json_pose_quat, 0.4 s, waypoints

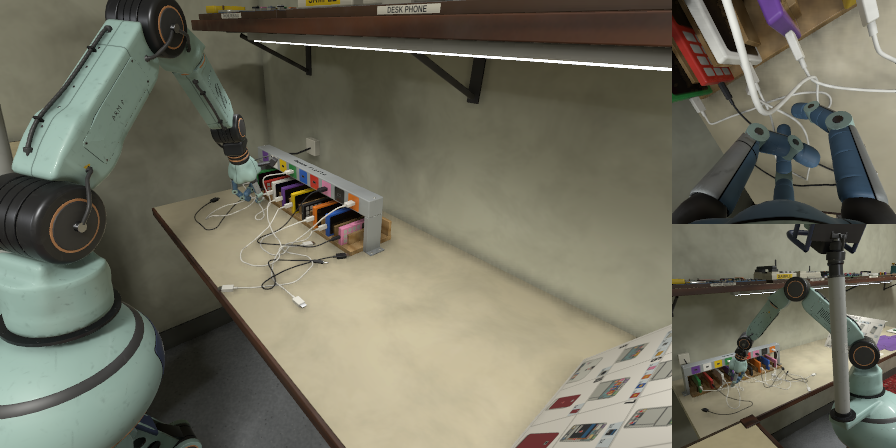R 484 364 61, 31 21 -93, -78 -49 -38, 28, tips 0 29 103, 16 9 147, -16 9 146. Base. Camera 7 -655 536, 55 70 -46, 79 -62 1
{"arm": {"position": [0.484, 0.364, 0.061], "rotation": [0.171, -0.860, 0.472, -0.088], "gripper": 0.028, "thumb": [0.000, 0.029, 0.103], "index": [0.016, 0.009, 0.147], "middle": [-0.016, 0.009, 0.146]}, "base": [0.000, 0.000, 0.000]}

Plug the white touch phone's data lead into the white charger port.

{"arm": {"position": [0.485, 0.365, 0.054], "rotation": [0.175, -0.860, 0.471, -0.087], "thumb": [0.000, 0.030, 0.103]}}
